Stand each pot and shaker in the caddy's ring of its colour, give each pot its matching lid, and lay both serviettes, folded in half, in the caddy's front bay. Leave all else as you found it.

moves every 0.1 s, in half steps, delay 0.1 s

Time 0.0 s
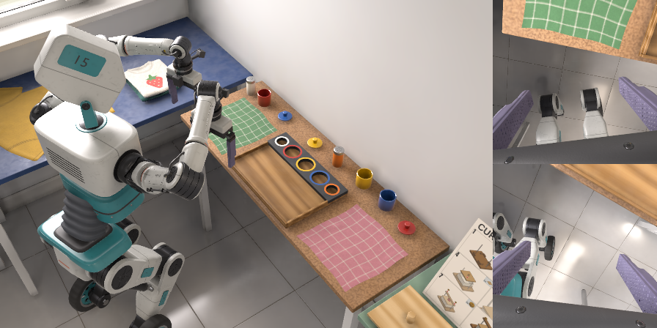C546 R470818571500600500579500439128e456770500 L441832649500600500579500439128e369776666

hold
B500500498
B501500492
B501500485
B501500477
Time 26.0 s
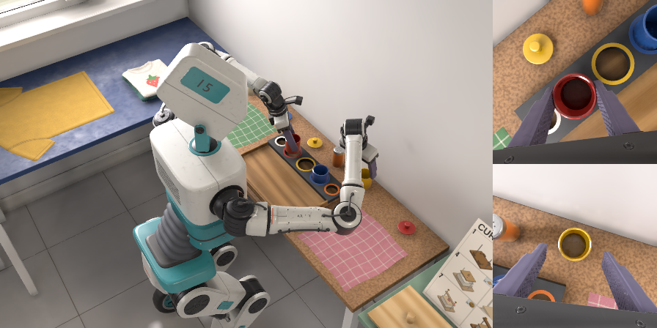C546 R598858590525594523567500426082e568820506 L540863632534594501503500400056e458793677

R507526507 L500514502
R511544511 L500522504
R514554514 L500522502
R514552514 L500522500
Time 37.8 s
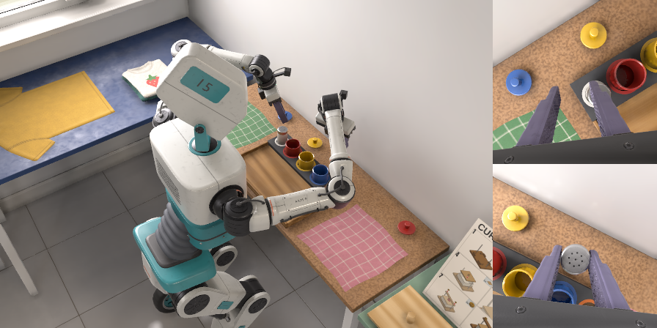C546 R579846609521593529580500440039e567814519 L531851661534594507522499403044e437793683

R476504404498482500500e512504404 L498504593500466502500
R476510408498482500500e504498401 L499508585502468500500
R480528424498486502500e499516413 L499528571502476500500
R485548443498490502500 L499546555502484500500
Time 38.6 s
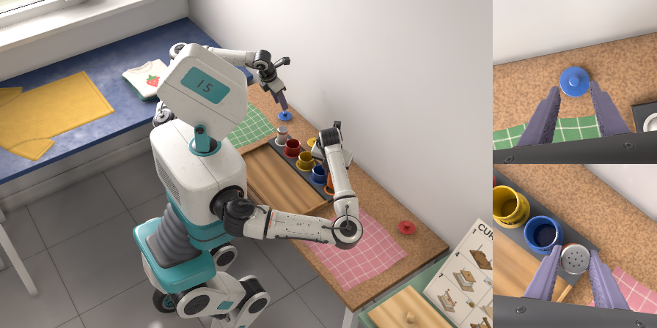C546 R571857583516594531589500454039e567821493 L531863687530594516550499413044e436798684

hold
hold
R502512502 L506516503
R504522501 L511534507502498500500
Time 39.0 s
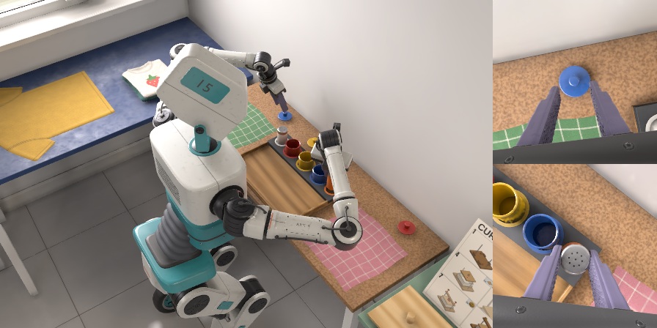C546 R571858583516594531589500454039e567822493 L531863687530594517550499413044e437799684

R502526500 L513544508
R500524498 L515544508
R500522500 L511538507
R500520500 L509528505
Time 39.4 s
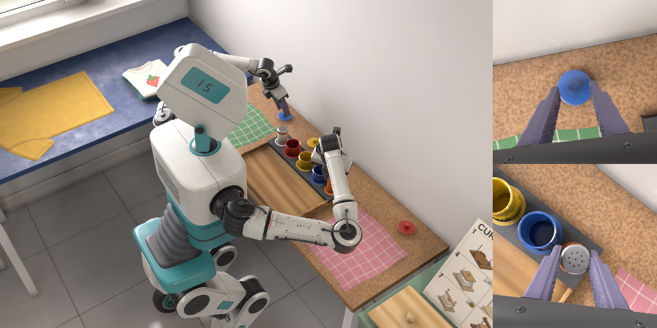C546 R572863583516594531589500454039e566824491 L534873689529594518551500414044e440802684

R500512500 L504514503
hold
hold
R500500500
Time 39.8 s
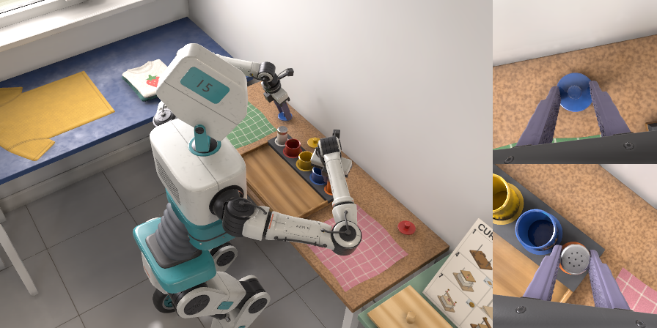C546 R572865583516594531589500454039e566825491 L535876689530594518551500414044e441803684

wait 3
R500500500500500500513 L500500500500500500460
L500500500500500500460
L500500500500500500460
hold
hold
L500500500500500500477
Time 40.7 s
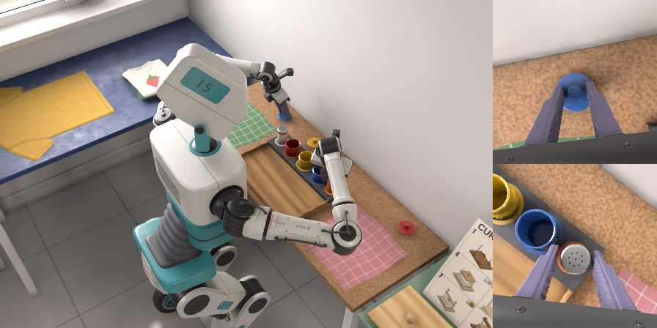C546 R572865583516594531589500454052e566825491 L535876689530594518551500414019e441803684

L500498500
R500484500 L500482500
R502462500500500500492 L502458500
R513444490500504500500 L501430496
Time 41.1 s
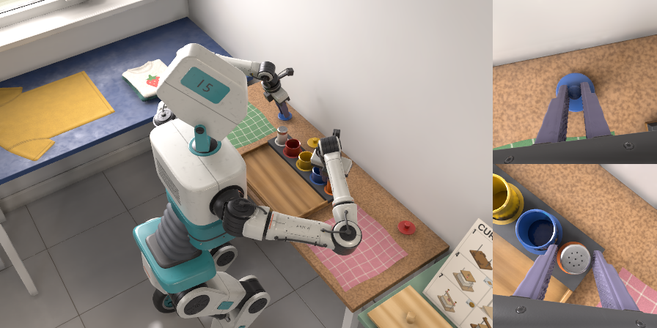C546 R572862583516594531589500454052e567823492 L535873689530594518551500414018e440801684

R529436476500508500500 L504412487
R551454459500514502500 L511418460500504500500
R570484445500524502500 L522438431500510500500
R581500435500528500500 L527466412500514502500e534470486
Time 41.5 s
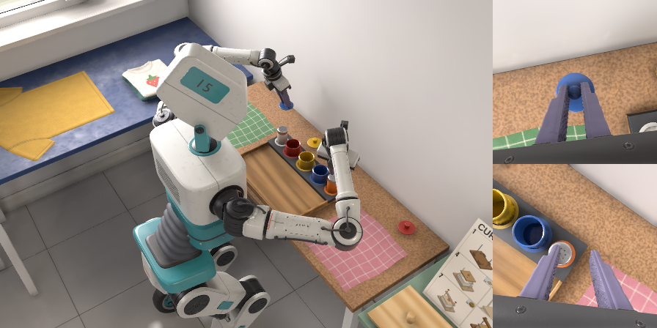C546 R580851576518594529584501446044e566819487 L537856683531594517549500413018e443795682

R584502433500528500500 L530488403500514500500
R584502433500528500500 L530498402500514500500
R584502433498528498500 L532500399498514500500
R584502433498528498500 L531500397498514500500
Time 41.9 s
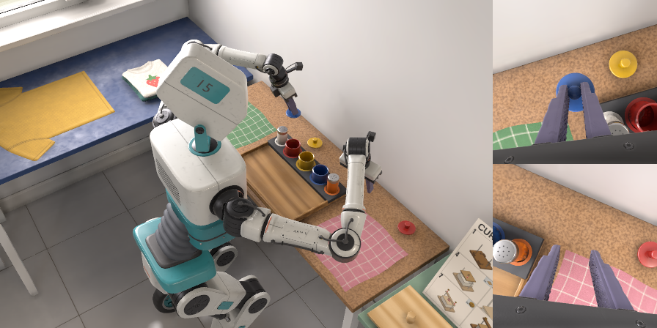C546 R599852561523594525571501429044e563818478 L543853662532594514539501408018e453791678

R584502433500528500500 L530500400500514500500e553482473
R582502433500528500500 L530500400500514500500e555482469
R579504436500528498500 L532500399498514498500e556486467
R568520445500524498500 L532500399498514500500
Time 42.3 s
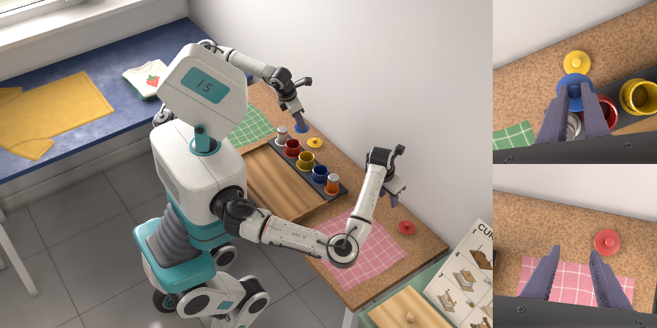C546 R617852546528594519554501416044e562818474 L550853639533594511529501404018e466787671

R553540455498518498500 L530500400500516500500
R533548474498510498500 L530500400500516500500
R515546490 L530500402498514498500
R504530498 L530498402498514498500
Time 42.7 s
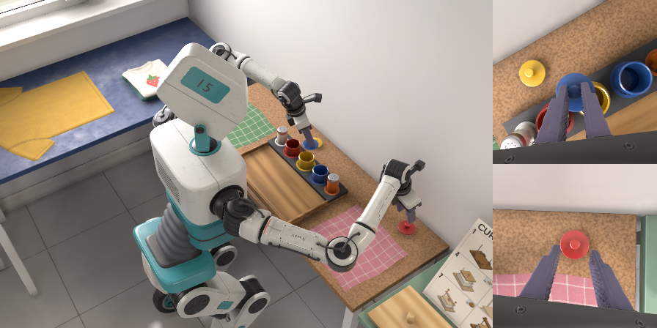C546 R627861538530594515544500410044e561820473 L556853616533594507518501402018e479786661

R500510500 L530500403500514498500
L523506425500510498500e538496451
L514512454500506500500
L507510479
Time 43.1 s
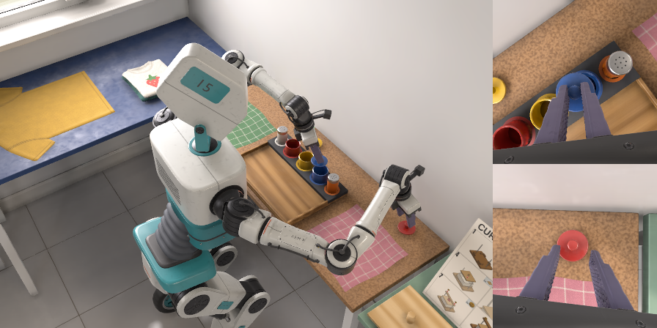C546 R627863538530594515544500410044e561821472 L561854598534594504510501400018e488786650

hold
hold
hold
R502518504 L500510502500500498500
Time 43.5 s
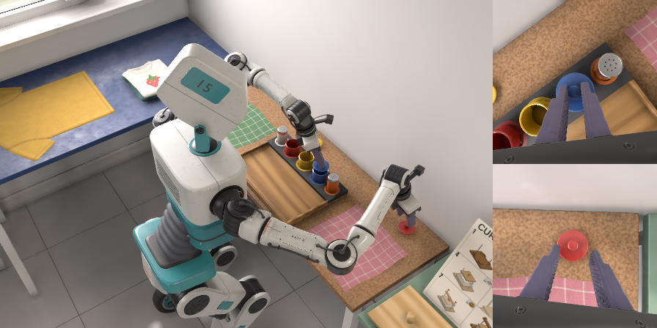C546 R627863538531594515544500410044e561821472 L562855596534594503509500400018e488786649

R507536509 L499520504
R511544511 L500522504
R513544508 L500520502
R511538507 L500518502
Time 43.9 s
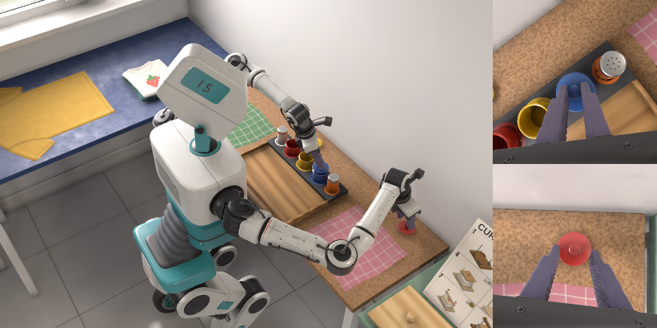C546 R629871540530594515544500410044e561824474 L562859597535594503509500400018e489788650

R509526505 L500514500
R504514501 L500508500
hold
hold
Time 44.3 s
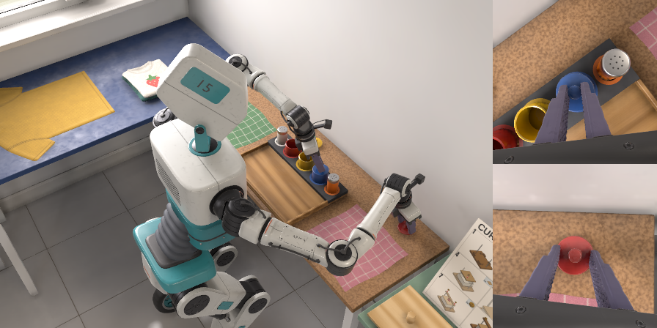C546 R630876540530594515544500410044e561825475 L562861597535594503509500400018e489789651

hold
R502500500500498500460 L500502500500500500513
R502500500500498500460
R500500500502500500460
R500500500500500500460
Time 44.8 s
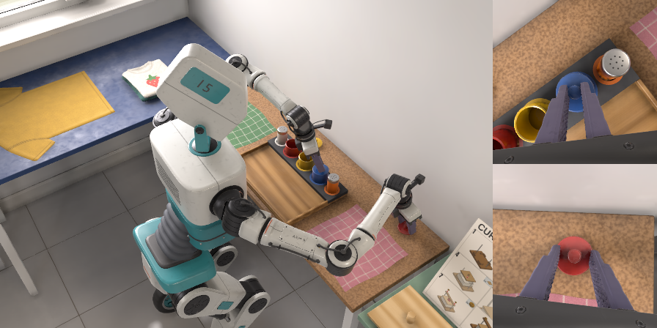C546 R631876540530594515545500411029e561826474 L562861597535594503509500400031e489789651

hold
R500500500500500500500
R500486500 L500490500
R500464500 L500468500
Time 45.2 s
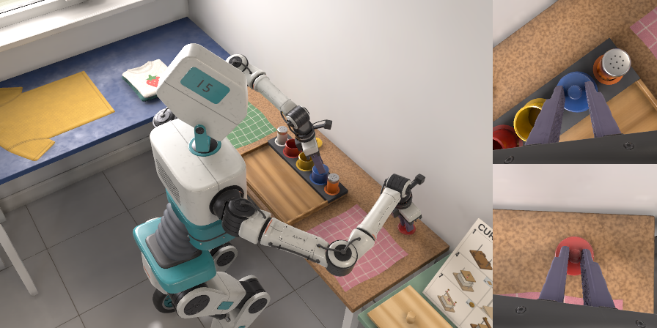C546 R631876540530594516545500411018e561825474 L562861597535594503509500400031e489789651

R498434502 L494454517500498500513
R496410502 L484456548500496500500
R486402514 L477470573500496500500
R468412532500498500500 L473486588500494500500
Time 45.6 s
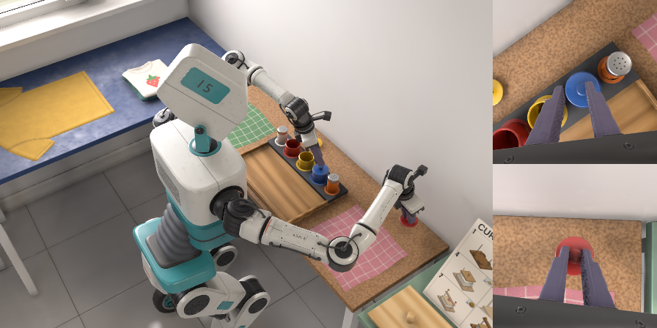C546 R630860541530594516545501411018e563819477 L560853604535594504511500401044e482786657

R450438551500492500500 L470498595500492500500
R434468567500486500500 L470502597500492502500e444504549
R425490576500482500500 L470502595500492502500e441504546
R421498576500482502500 L470502595500492502500e441508542
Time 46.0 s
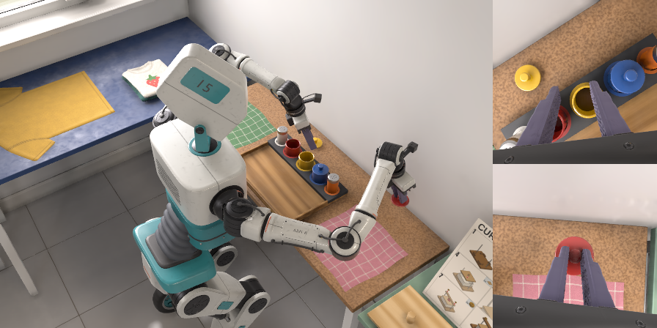C546 R618848553530594518552500414018e565816482 L554852625535594505516500401044e469787669

R421500576500484502500 L470502597500490502500
R423500576500486502500 L470500595502490500500
R421500576500486500500 L468502595502492500500
R421500576500484500500 L468502597500492502500
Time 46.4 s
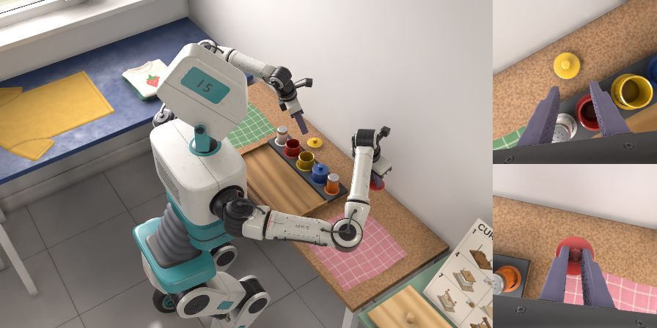C546 R600848570527594521561500421018e567816491 L547852646534594508523500403044e456791677

R423500576500484502500 L470502597500492502500
R423502576500486502500 L470502595500492500500
R423500576500486500500 L471512588500492500500e455512514
R421498576500484500500 L475534578502492502500
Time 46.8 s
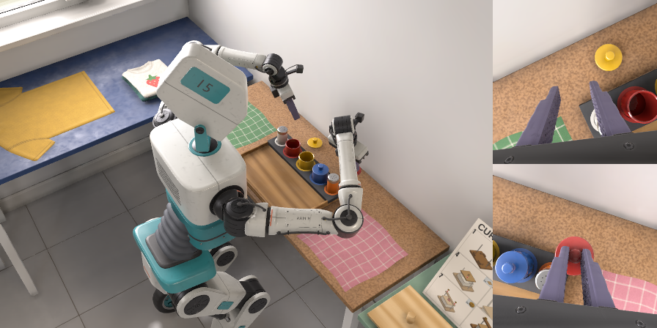C546 R583849588524594524570500429018e568816505 L540853668533594509528499404044e444795682

R421500576502484500500 L483546557
R423500576502486502500 L491546527500498500500
R423500576500486502500 L497534508
R423500576500484500500
